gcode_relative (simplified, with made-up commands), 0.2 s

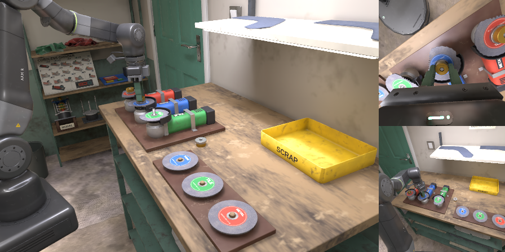R 546 19 122, 0 0 -100, 71 71 0, 31. Base. Camera -53 -884 474, 62 67 -42, 71 -70 -7

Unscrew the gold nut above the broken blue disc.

G91 G1 X-0.3 Y-0.2 Z0.2 A0.0 B0.0 C23.6 S1.0
